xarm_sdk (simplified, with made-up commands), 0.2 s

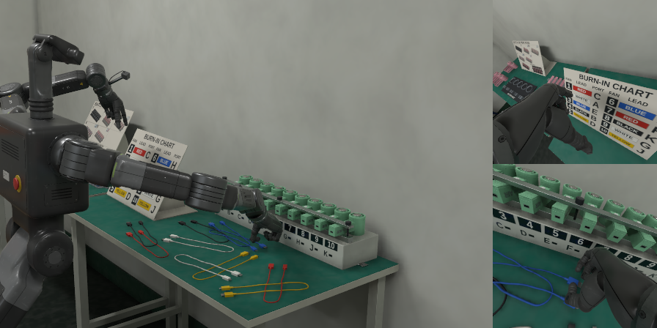R 630 -223 20, 4 34 -94, 99 -10 0, 13, tips 18 27 106, 17 67 107, 6 43 75, -10 40 66, -22 39 60. L 469 432 325, 14 -26 -96, -65 -76 11, 72, tips 15 12 123, 15 -105 124, 6 -44 75, -9 -40 67, -21 -39 60. Base. Camera -620 -1724 776, 60 76 -25, 79 -61 1
right.set_servo_cartesian([629.8, -222.7, 19.8, 180.0, -20.2, 84.2])
right.set_gripper_position(115)
right.move_thumb(17.6, 27.1, 106.0)
right.move_index(17.5, 66.8, 107.3)
right.move_middle(6.1, 43.4, 74.6)
right.move_ring(-9.6, 40.3, 66.3)
right.move_little(-21.6, 39.1, 60.0)
left.set_servo_cartesian([468.8, 432.4, 325.3, 173.7, -15.9, -38.9])
left.set_gripper_position(636)
left.move_thumb(15.1, 12.3, 123.0)
left.move_index(15.1, -105.5, 123.6)
left.move_middle(5.9, -43.5, 74.6)
left.move_ring(-9.5, -40.2, 66.6)
left.move_little(-21.1, -38.6, 59.9)
base.move(0.0, 0.0, 0.0)

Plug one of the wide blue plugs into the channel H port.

right.set_servo_cartesian([630.3, -219.9, 2.4, 179.9, -20.1, 84.1])
right.set_gripper_position(114)
right.move_index(17.3, 67.3, 107.5)
right.move_middle(6.1, 43.5, 74.9)
right.move_ring(-9.5, 40.4, 65.8)
right.move_little(-21.5, 39.1, 60.1)
left.set_servo_cartesian([468.8, 432.3, 325.3, 173.8, -16.0, -38.9])
left.move_thumb(15.1, 12.0, 123.1)
left.move_index(15.4, -105.7, 124.2)
left.move_middle(6.1, -43.5, 74.8)
left.move_little(-20.9, -38.6, 59.8)
base.move(-0.1, -0.1, 0.0)
